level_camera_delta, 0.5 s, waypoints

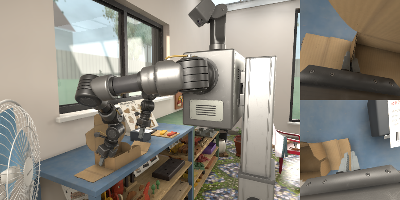R -66 370 1303, -22 97 0, 50 11 86, 8. L -257 425 1009, -42 87 25, 52 0 85, 3. Base. Camera 447, 0 10 100, 100 1 0

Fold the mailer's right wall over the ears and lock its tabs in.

R491558526507501504492 L498513500500500500501
